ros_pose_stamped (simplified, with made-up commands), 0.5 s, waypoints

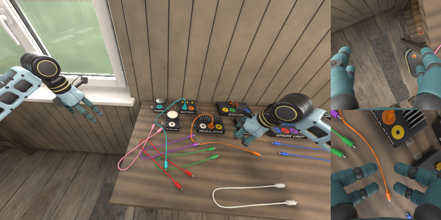R 487 -277 95, 31 17 -94, 81 -56 17, 22, tips 19 -19 109, 19 19 109, -19 20 109, -19 -19 109. L 490 377 162, 16 -6 -98, -35 -94 0, 112, tips 19 66 131, 19 -66 131, -19 -66 131, -19 66 131. Base. Camera 136 7 528, 73 6 -68, 8 -100 0
right_pose: {position: {x: 0.4866, y: -0.2772, z: 0.0952}, orientation: {x: -0.866, y: -0.467, z: -0.180, w: 0.002}}
right_gripper: {position: 0.0222}
right_thumb: {thumb_x: 0.0186, thumb_y: -0.0193, thumb_z: 0.1090}
right_index: {index_x: 0.0186, index_y: 0.0190, index_z: 0.1093}
right_middle: {middle_x: -0.0186, middle_y: 0.0197, middle_z: 0.1094}
right_ring: {ring_x: -0.0186, ring_y: -0.0194, ring_z: 0.1091}
left_pose: {position: {x: 0.4895, y: 0.3772, z: 0.1625}, orientation: {x: 0.981, y: -0.175, z: 0.086, w: 0.014}}
left_gripper: {position: 0.1117}
left_thumb: {thumb_x: 0.0186, thumb_y: 0.0661, thumb_z: 0.1311}
left_index: {index_x: 0.0186, index_y: -0.0660, index_z: 0.1311}
left_middle: {middle_x: -0.0186, middle_y: -0.0660, middle_z: 0.1311}
left_ring: {ring_x: -0.0186, ring_y: 0.0661, ring_z: 0.1311}
base: {forward: 0.0000, left: 0.0000, turn_left: 0.000}

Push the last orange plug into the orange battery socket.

right_pose: {position: {x: 0.4639, y: -0.3234, z: 0.0322}, orientation: {x: -0.770, y: -0.638, z: -0.017, w: 0.013}}
right_thumb: {thumb_x: 0.0186, thumb_y: -0.0195, thumb_z: 0.1096}
right_index: {index_x: 0.0186, index_y: 0.0196, index_z: 0.1095}
right_middle: {middle_x: -0.0186, middle_y: 0.0195, middle_z: 0.1093}
right_ring: {ring_x: -0.0186, ring_y: -0.0195, ring_z: 0.1091}
left_pose: {position: {x: 0.4893, y: 0.3773, z: 0.1623}, orientation: {x: 0.981, y: -0.175, z: 0.086, w: 0.014}}
left_index: {index_x: 0.0186, index_y: -0.0661, index_z: 0.1310}
left_middle: {middle_x: -0.0186, middle_y: -0.0661, middle_z: 0.1310}
